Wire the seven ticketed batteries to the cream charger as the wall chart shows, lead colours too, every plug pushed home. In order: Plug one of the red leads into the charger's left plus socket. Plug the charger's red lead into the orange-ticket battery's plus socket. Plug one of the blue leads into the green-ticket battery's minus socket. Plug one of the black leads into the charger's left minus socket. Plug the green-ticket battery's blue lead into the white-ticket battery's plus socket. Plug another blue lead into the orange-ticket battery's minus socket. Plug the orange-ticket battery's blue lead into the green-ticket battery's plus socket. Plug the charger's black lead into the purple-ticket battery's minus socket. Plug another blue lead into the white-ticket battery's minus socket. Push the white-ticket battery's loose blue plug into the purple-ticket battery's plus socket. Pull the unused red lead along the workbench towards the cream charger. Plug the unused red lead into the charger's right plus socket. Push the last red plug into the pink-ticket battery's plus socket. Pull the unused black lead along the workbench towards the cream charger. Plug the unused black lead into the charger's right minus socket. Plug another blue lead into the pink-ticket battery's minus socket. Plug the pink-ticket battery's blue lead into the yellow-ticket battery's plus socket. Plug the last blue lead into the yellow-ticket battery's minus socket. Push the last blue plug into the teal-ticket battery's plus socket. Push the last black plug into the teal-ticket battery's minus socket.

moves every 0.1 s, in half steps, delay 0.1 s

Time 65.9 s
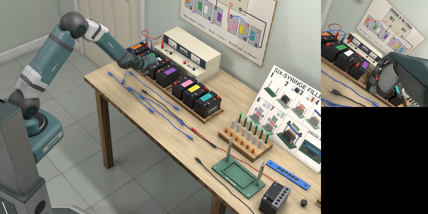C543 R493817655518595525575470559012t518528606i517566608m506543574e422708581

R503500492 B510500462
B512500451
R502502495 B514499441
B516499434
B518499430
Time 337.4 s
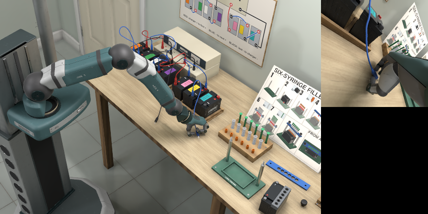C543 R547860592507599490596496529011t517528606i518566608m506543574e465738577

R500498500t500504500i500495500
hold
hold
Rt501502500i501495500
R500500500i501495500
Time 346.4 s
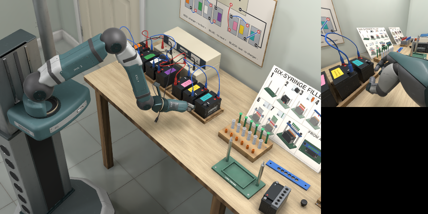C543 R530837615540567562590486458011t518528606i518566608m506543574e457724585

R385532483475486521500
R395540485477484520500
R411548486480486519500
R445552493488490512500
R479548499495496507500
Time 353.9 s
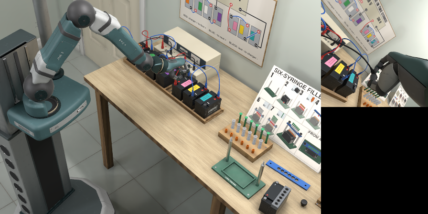C543 R531796621547588507578455544001t519535606i519556608m507546562e431695582

R545504487559532507500t502513493i502487492
R543520488560532508500t502515492i503486492
R541534489562530507500t502516491i503485490
R539548489563528505500t502517490i503484489
R539560488563526505500
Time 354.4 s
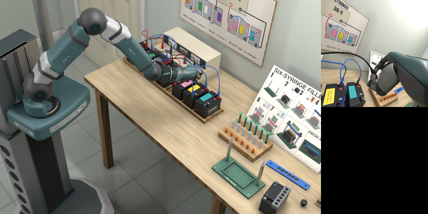C543 R543800620546578542588453490000t519536606i519556608m507546562e441703581

R538568490563524507500
R537574493563522507500
R535576494558520505500
R533576495551516504500
R526566498539512503500
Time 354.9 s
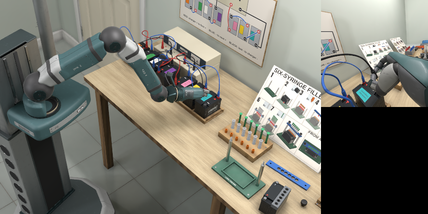C543 R554819620553549569584477451000t519536605i519556608m507546562e457724584

R518552500528508502500
R508528498513504500500t502515492i503486491
R503508496t502513493i503487492
Rt501509496i502491495
Rt501507497i501493496
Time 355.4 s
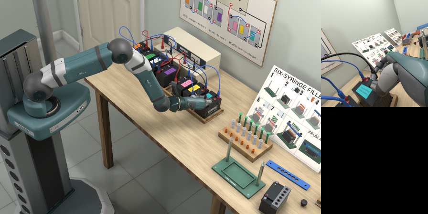C543 R557828620556538574582487444000t519536606i519556608m507546562e463737585

R500500500502500499500
R499506498505502493500
R500512496510502488500
R500514496507502492500
R499508498
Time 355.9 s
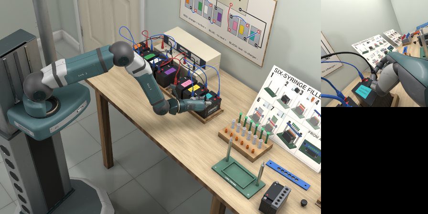C543 R557829620558531575581486443001t519535606i518556608m507546562e464741585

R498506501
R500506500
R500506500
R499506498
hold
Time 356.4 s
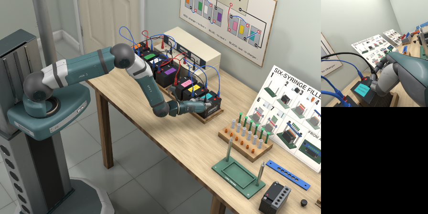C543 R557831620559531575581486443001t519535606i518556608m507546562e465743585

hold
R500502500
hold
Rt501509496i502491495
R500506500497500499500t501511494i502489493
R500510500t501513493i503487492
R498512501497500499500t501514492i503486491
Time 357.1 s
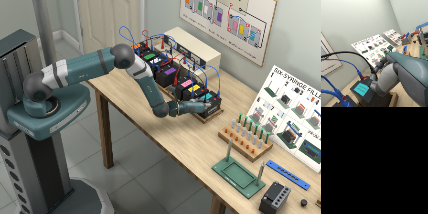C543 R557832620559531575581485443001t520535606i519556608m507546562e465744585

R498516501t501516492i504485491
R498520501t501516491i504484490
R497520499500500500500
R497526499
R496530500498500501500
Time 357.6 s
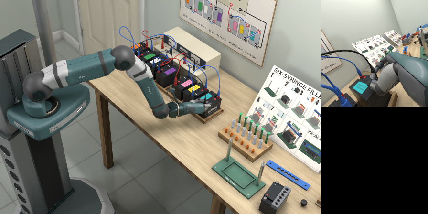C543 R557833620559531575581483443000t521536605i519556608m507546562e465746586

R495528498
hold
hold
hold
hold
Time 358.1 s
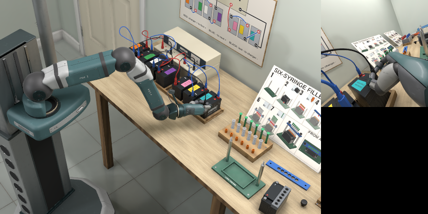C543 R557835620559531574581482444000t523537605i518557608m507546562e466748586

R497506499t498511494i503487492
R499498498500500500500t499504498i501495498
R499498498t500499500i500501500
Rt501497501i500503500
R500500500t501495501i499505499
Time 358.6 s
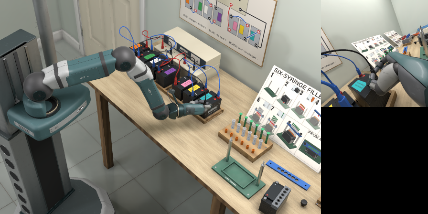C543 R557835620559532574581482444001t522536605i518557608m507546562e466747586

R498498496t498493501i499508499m500499505
R486490485500502500500t496492501m500499506
R471480468500504500500t496497500i500504500m500498508
R451466455494504501500t497500500m500499507
R434456452487504504500t498501500i500499500
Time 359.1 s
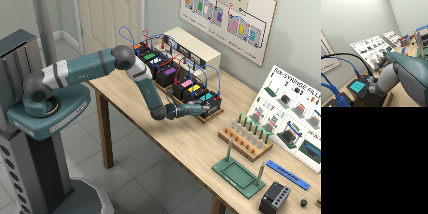C543 R554833616560532573580482442013t520527607i517566608m507544568e465743584

R418446465474498511500m500500503
R410440480461492515500t498494500i499506500
R405438489455488518500t498485505i498517507
R404440491455484518500t498482513i498525517m500500501
R405440493455482518500t499474517i499533515
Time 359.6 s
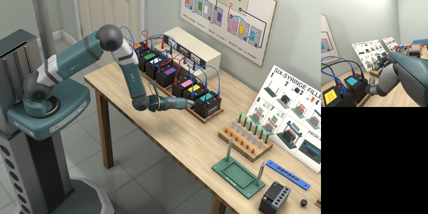C543 R532819606554557563584475451020t517523608i517572609m507543573e453715579

R405442493456480519500t499474511i500524507
R410446493458478519500t502480504
R418450496464478518500t500490500
R437460498471482514500t499495499
R456474497480486510500
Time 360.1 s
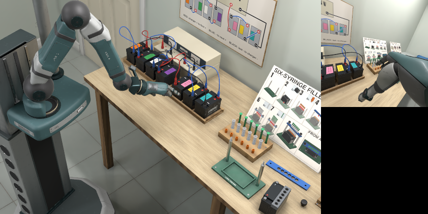C543 R507805602533584542594474478069t517490624i515604624m507543574e425690574

R478488500489492505500
hold
hold
hold
hold
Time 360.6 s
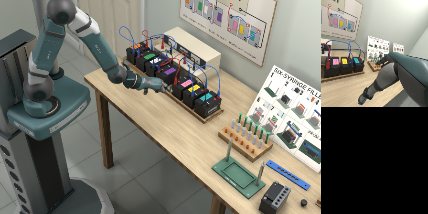C543 R501802601527589536596476486071t515488623i515604624m507543574e417686572

R500498500
hold
hold
hold
hold
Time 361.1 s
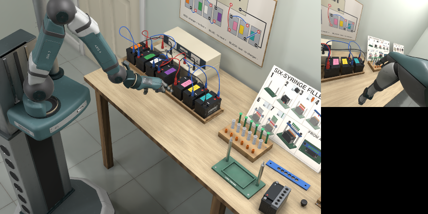C543 R501802601527589536596476486071t515488623i515604624m507543574e416686572

hold
hold
hold
hold
hold
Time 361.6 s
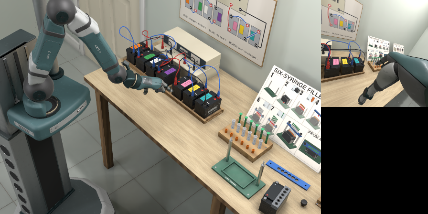C543 R501802601527589536596476486071t515488623i515604624m507543574e416686572

done
